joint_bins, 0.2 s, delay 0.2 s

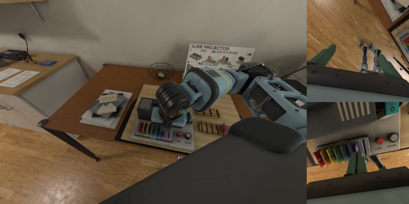R joints 107 45 -86 137 -101 97 -53, 357 -169 119, 11 -6 -99, -57 -82 -1, 2. L joints 150 58 -86 107 -60 115 -123, 397 303 401, 0 0 -100, 0 -100 0, 110. Torso joints 418. Base. Head -24 47. Camera 180 -33 520, 62 -28 -73, -41 -91 0

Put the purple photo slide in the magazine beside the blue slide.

123 133 129 122 131 121 118 8 128 128 128 128 128 128 128 255 128 128 128 128 128 128
